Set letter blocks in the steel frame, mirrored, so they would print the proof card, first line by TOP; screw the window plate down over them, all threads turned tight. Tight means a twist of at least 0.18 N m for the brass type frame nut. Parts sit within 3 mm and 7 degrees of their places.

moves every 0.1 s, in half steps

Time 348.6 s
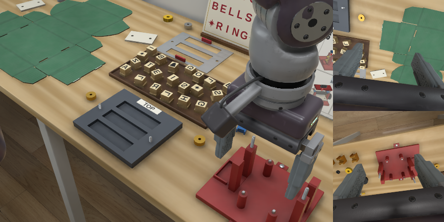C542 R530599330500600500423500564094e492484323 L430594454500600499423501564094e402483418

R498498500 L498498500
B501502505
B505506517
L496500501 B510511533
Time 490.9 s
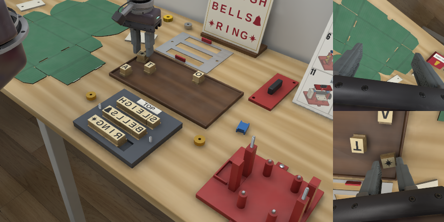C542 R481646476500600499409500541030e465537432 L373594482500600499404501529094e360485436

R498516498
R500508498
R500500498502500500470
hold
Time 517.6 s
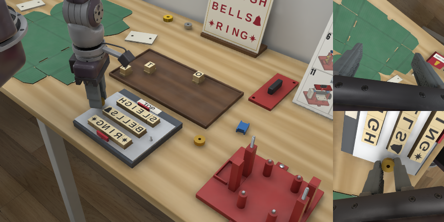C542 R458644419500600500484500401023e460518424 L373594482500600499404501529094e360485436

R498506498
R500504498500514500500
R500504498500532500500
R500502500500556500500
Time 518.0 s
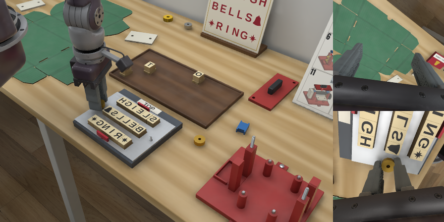C542 R458646419500600500467500405024e461519425 L373594482500600499404501529094e360485436

R500498500500574498500
R500498500500582498500
R500498500500584500500
R500498500500584500500
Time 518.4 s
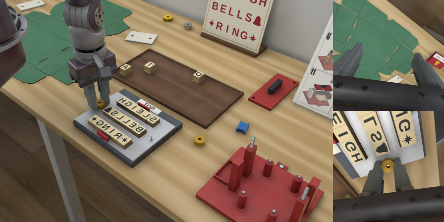C542 R458646419500600500418500442023e460519425 L373594482500600499404501529094e360485436

R500498500500578500500
R500498500500548500500
hold
hold
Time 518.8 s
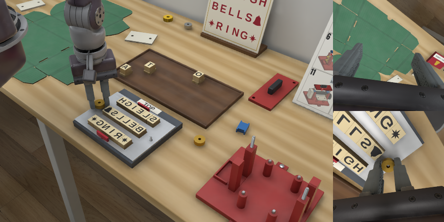C542 R458646419500600500405500469023e461519425 L373594482500600499404501529094e360485436

R498498500500500500510
R498498500502500500507
hold
R498500498500500500500
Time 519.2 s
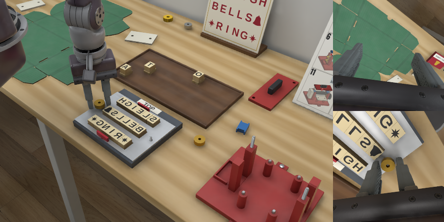C542 R458646420500600501405500469030e461519425 L373594482500600499404501529094e360485436

R500500498500494500500
R498500500500460500500
R496500499500426500500
R494500499500412500500
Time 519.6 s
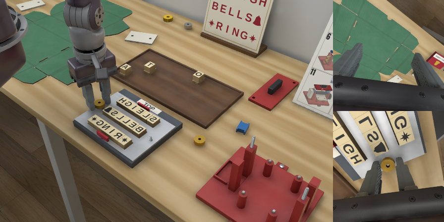C542 R458646420500600500423500436030e460520425 L373594482500600499404501529094e360485436

R494500499500408500500
R493500496500408498500
R493500494500408500500
R495500493500408500500
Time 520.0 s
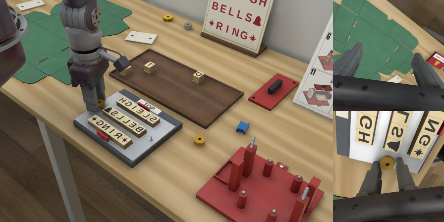C542 R456647419500600500483500401030e459520425 L373594482500600499404501529094e360485436

R495500493500414500486
R497500495500446500500
R498498498502488500500
R500498502502544500500
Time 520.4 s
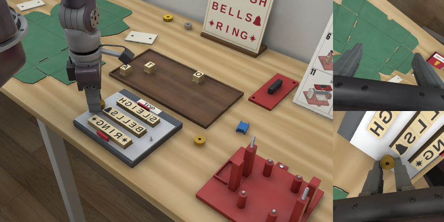C542 R456647419500600501509500400025e458520425 L373594482500600499404501529094e360485436

R501498506500590500500
R502498509500608500500
R503498507500608500500
R505498507500608500500
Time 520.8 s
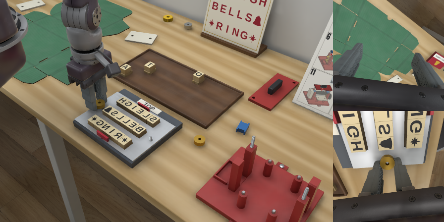C542 R456647421500600500435500424025e458520425 L373594482500600499404501529094e360485436

R507498506500610498500
R507498504500610498500
R508498502500602500500
R504498499500564500500
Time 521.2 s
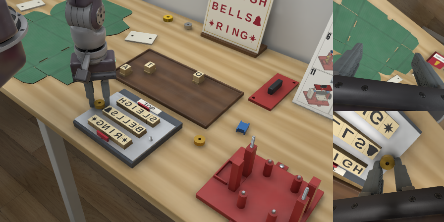C542 R458647421500600500400500491025e460520425 L373594482500600499404501529094e360485436

R500498498500514498510
R495498497500458500505
R491498496500412500500
R491498496500392500500
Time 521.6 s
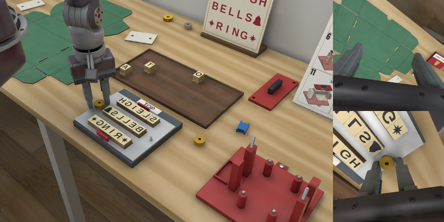C542 R457647421500600500412500452030e459520425 L373594482500600499404501529094e360485436

R493498494500390500500
R495500493500390500500
R496500491500390500500
R496498489500390500500
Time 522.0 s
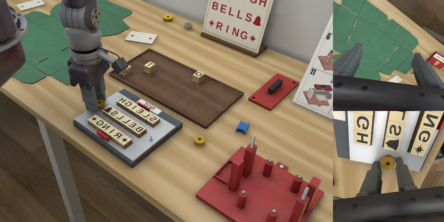C542 R456647420500600500477500403030e458520425 L373594482500600499404501529094e360485436

R498498489500398500486
R498498491500436500500
R500498498502484500500
R500498502500544500500
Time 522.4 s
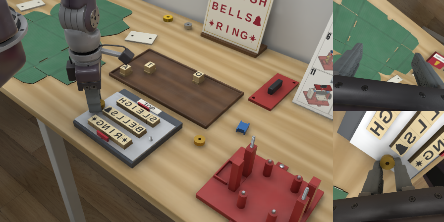C542 R456647419500600500510500400025e458520424 L373594482500600499404501529094e360485436

R501498506500590500500
R502498509500608500500
R505498507500610498500
R505498505500610498500
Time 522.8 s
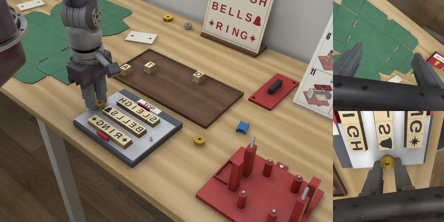C542 R456647421500600500435500424025e458520425 L373594482500600499404501529094e360485436

R507498506500610498500
R507498504500608498500
R508498502500602498500
R504498499500564498500
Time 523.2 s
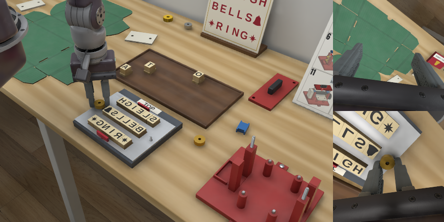C542 R458647421500600500400500491025e459520424 L373594482500600499404501529094e360485436

R500498498500516498510
R495498497500458500505
R491498496500410500500
R491498496500392500500
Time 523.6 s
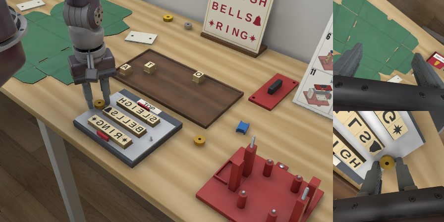C542 R457647421500600500412500452030e459520424 L373594482500600499404501529094e360485436

R493498494500390500500
R494500490500390500500
R494500489500390500500
R496498489500392500500
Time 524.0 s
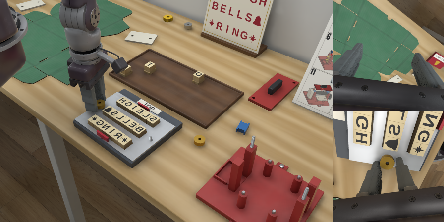C542 R456647419500600500477500403030e458520424 L373594482500600499404501529094e360485436

R498498491502400500500
R499498494500436500500
R501498496500478500500
hold
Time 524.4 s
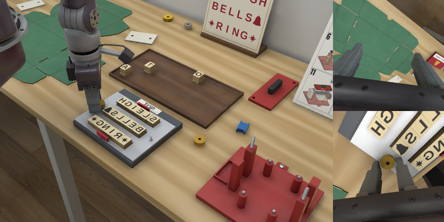C542 R456647419500600500516500401030e458520424 L373594482500600499404501529094e360485436

hold
R500500498500500500486
R500500498500506500500
R500500502500546500500
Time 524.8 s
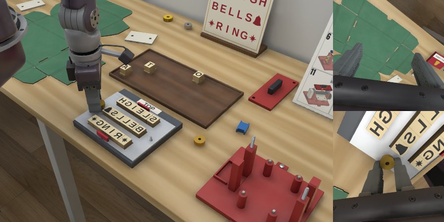C542 R456647419500600500509500400025e458520424 L373594482500600499404501529094e360485436

R501500506500588500500
R503500507500606500500
R505500507500610500500
R505500505500610500500
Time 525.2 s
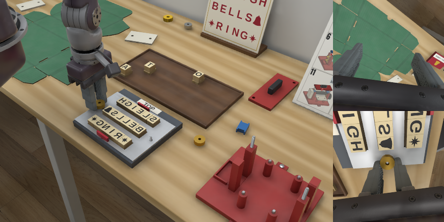C542 R456647421500600500435500424025e458520424 L373594482500600499404501529094e360485436

R507500504500608500500
R508500502498608500500
R508500502498602498500
R504498499500564498500
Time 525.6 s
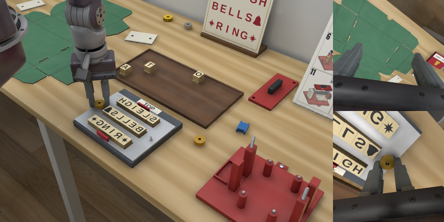C542 R458647421500600500400500490024e459520424 L373594482500600499404501529094e360485436

R500498498500516500510
R497498497500458500506
R493498496500412500500
R491498496502392500500
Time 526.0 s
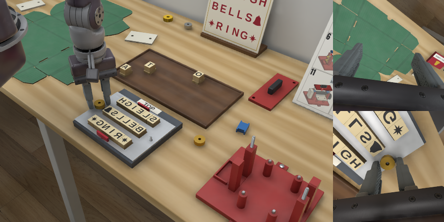C542 R457647421500600500412500452030e459520424 L373594482500600499404501529094e360485436

R491500494502390500500
R494500490500390500500
R494498490500390500500
R496498489500390500500
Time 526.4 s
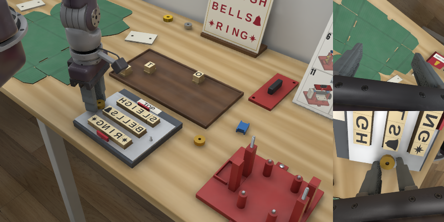C542 R456647419500600500478500403030e458520424 L373594482500600499404501529094e360485436

R498498489500398500486
R499498494500438500500
R500498498500484500500
R500498502500542500500
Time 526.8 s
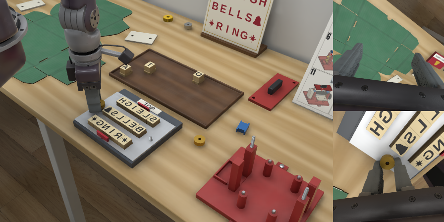C542 R456647419500600500510500400024e458520424 L373594482500600499404501529094e360485436

R501498506500590500500
R503498507500608500500
R505498507500610498500
R505498505500610498500
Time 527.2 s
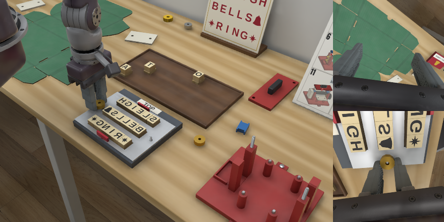C542 R456647421500600500435500424024e458520424 L373594482500600499404501529094e360485436

R507498504500610500500
R508498502500608500500
R508498500500602498500
R504498499500564498500
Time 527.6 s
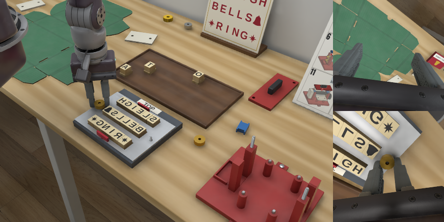C542 R458647422500600500400500491024e459520423 L373594482500600499404501529094e360485436

R500498498498516500510
R495498495500458500506
R493498496500410500500
R491498494500392500500
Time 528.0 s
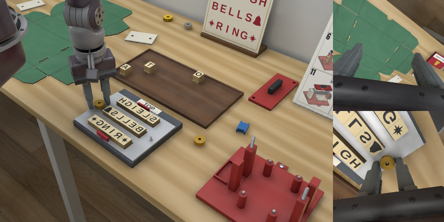C542 R457647421500600500412500452030e459520423 L373594482500600499404501529094e360485436

R491498494500390500500
R493500492502390500500
R496500491502390500500
R496498489500390500500
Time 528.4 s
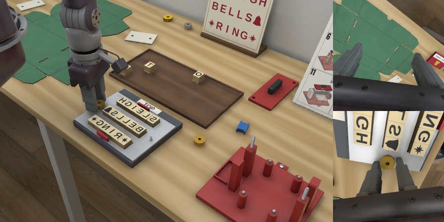C542 R456647419500600500477500403030e458520423 L373594482500600499404501529094e360485436

R498498489500398500486
R500498492500436500500
R500498498500486500500
R500498502500544500500
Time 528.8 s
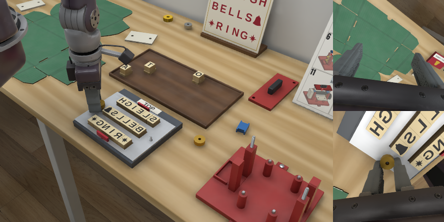C542 R456647419500600500509500400023e458520423 L373594482500600499404501529094e360485436

R501498506500588500500
R503498507500608500500
R505498507500610500504
R505498505498610498500
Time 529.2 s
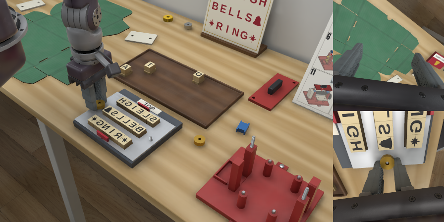C542 R456647421500600500435500424024e458520423 L373594482500600499404501529094e360485436

R507498504498610498500e507500508 Le500504502
R508498502500608500500
R508498500500602498500
R504498499500564498500
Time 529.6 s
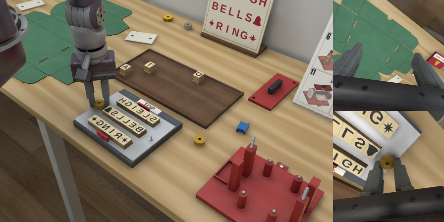C542 R458647421500600500400500491024e459520424 L373594482500600499404501529094e360485436

R500498498500514500510
R497498497500456500507
R493498496500412500500
R491498496500394500500
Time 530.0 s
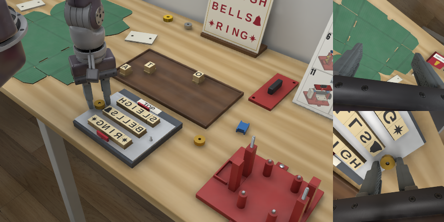C542 R457647421500600500412500452031e459520424 L373594482500600499404501529094e360485436

R491498494500390500500
R494500490502390500500
R494500489502390500500
R496498489500390500500
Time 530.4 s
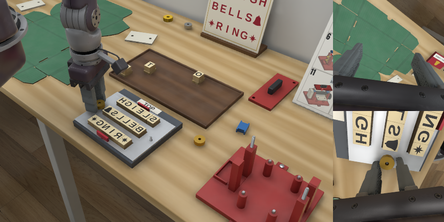C542 R456647419500600500477500403031e458520424 L373594482500600499404501529094e360485436

R498498491500398500500
R499498494500438500500
R501498496500478500500
hold
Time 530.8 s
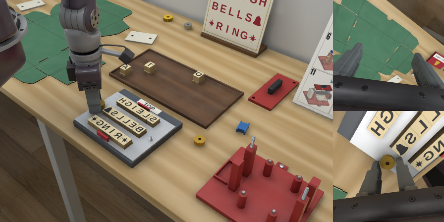C542 R456647418500600500516500401031e458520424 L373594482500600499404501529094e360485436

hold
R498498498500500500486
R500498500500508500500
R500498502500546500500
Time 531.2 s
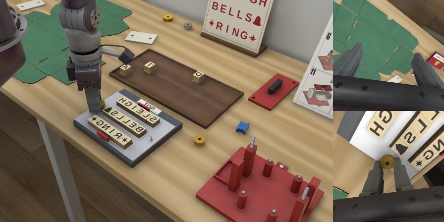C542 R456647419500600500509500400024e458520424 L373594482500600499404501529094e360485436

R501498506502588500500
R503498507500606500500
R505498507500606498500
R505498505500606498504
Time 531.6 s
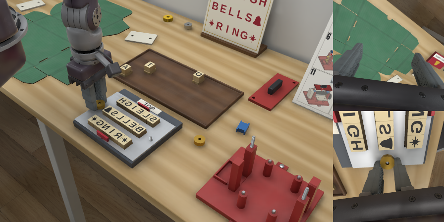C542 R456647421500600500436500423023e458520424 L373594482500600499404501529094e360485436

R507498504500608500500
R508498502500608500500
R508498500498600498500
R504498499498562498500
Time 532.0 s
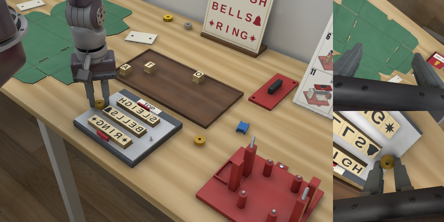C542 R458647421500600500401500487024e459520423 L373594482500600499404501529094e360485436

R500498498500514500510
R497498497500458500507
R493498496500414500500
R491498494500394500500
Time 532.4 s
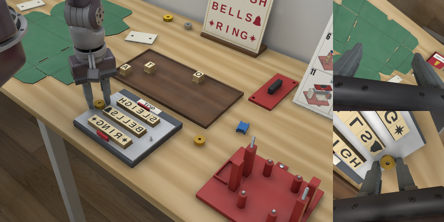C542 R457647421500600500413500450031e459520423 L373594482500600499404501529094e360485436

R492498492500392500500
R493498492502392500500
R496500491502394500500e501502506 Le500504502
R496500489500394500500
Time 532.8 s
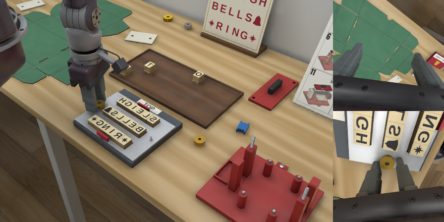C542 R456647419500600500477500403031e458520424 L373594482500600499404501529094e360486436

R498498491500400500486
R499498494500436500500
R500498498500484500500
R502498502500542500500
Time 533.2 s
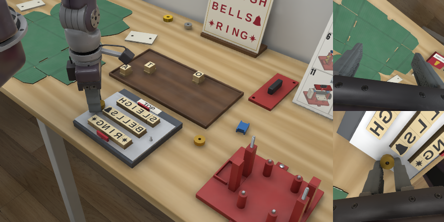C542 R456647419500600500510500400023e458520424 L373594482500600499404501529094e360486436

R501498506500588500500
R503498507500608498504
R505498507500608498500
R507498506500608500500
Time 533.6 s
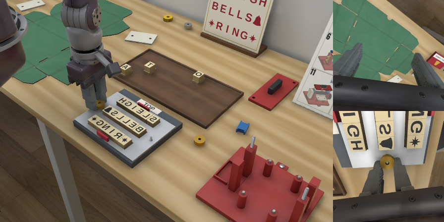C542 R456647421500600500436500423023e458520424 L373594482500600499404501529094e360486436

R507498504500608500500
R508498502498608498500
R508498500498600498500
R504498499500562498500
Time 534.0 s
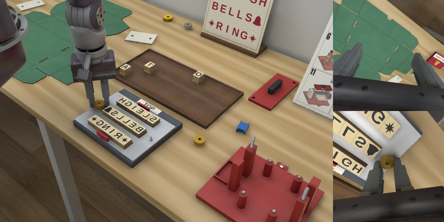C542 R458647421500600500401500487023e459520424 L373594482500600499404501529094e360486436

R500498498500516500510
R497498497500460500507
R493498496500412500500
R491498494500394500500
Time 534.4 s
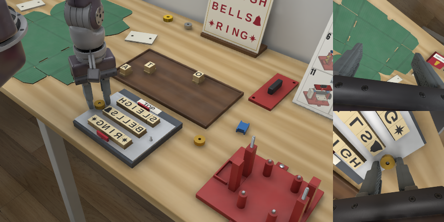C542 R457647421500600500414500450030e459520424 L373594482500600499404501529094e360486436

R492498492500392500500
R493498492502392500500
R496500491502394500500
R498500489500394500500
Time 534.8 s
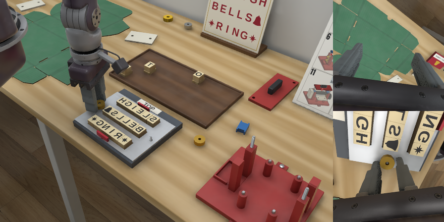C542 R456647419500600500477500403030e458520423 L373594482500600499404501529094e360486436

R498498489500400500486
R499498494500438500500
R498498498500486500500
R500498502500542500500
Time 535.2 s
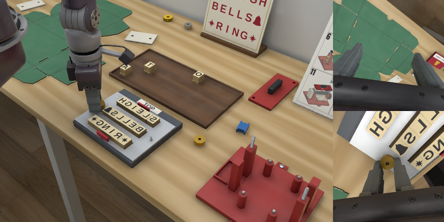C542 R456647419500600500509500400023e458520423 L373594482500600499404501529094e360486436

R501498506500586500500
R503498507500606500504
R503498507500608500500
R505498505500606498500
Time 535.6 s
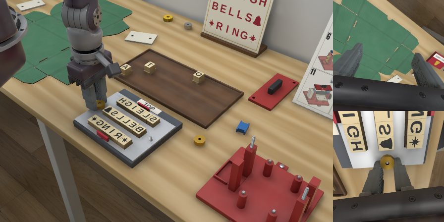C542 R456647420499600500436500423023e458520423 L373594482500600499404501529094e360486436

R507498504498606498500
R507498504498608500500e509500506 Le500504502
R508498502500600500500
R504498499500562498500
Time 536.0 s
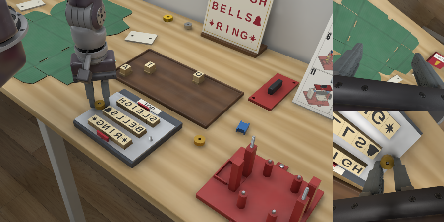C542 R458647421499600500401499487023e460520424 L373594482500600499404501529094e360486436

R500498498500514498510
R497498497500458500507
R493498496500414500500
R491498494500394500500
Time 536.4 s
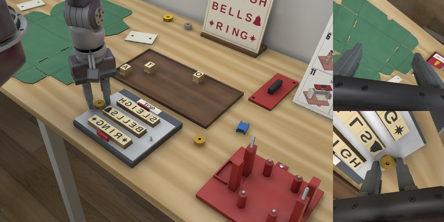C542 R457647421500600500413500450030e459520424 L373594482500600499404501529094e360486436

R491498494500392500500
R493498492502394500500
R496500491502394500500
R498500489500392500500
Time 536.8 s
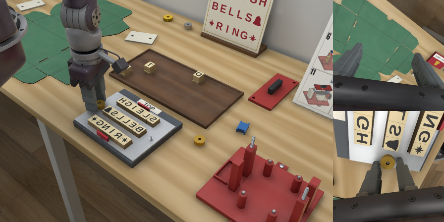C542 R456647420500600500477500403030e458520424 L373594482500600499404501529094e360486436

R498498489500400500500
R500498492500438500500
hold
R498498500500498500500
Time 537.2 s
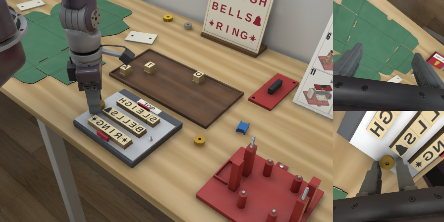C542 R456647418500600500515500401030e458520424 L373594482500600499404501529094e360486436

R498498500
R500498498500500500486
R500498498500498500500
R500498500500504500500
